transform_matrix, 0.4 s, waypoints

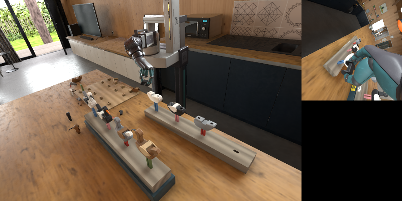R 553 422 1117, 31 7 -95, -6 100 6, 35, tips 15 19 122, 24 69 123, 6 70 124, -8 28 65, -17 31 56. Base. Camera 1149 1048 1541, -59 -60 -54, -66 74 -11
matrix: -0.948 -0.057 0.315 0.553 -0.037 0.997 0.070 0.422 -0.318 0.055 -0.947 1.117; gripper: 0.035; thumb: 0.015 0.019 0.122; index: 0.024 0.069 0.123; middle: 0.006 0.070 0.124; ring: -0.008 0.028 0.065; little: -0.017 0.031 0.056
base: 0.000 0.000 0.000

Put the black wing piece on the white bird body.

matrix: -0.851 0.388 0.354 0.561 0.389 0.918 -0.070 0.444 -0.353 0.078 -0.932 1.126; gripper: 0.020; thumb: 0.015 0.029 0.120; index: 0.023 0.065 0.122; middle: 0.006 0.064 0.122; ring: -0.008 0.029 0.064; little: -0.016 0.031 0.057
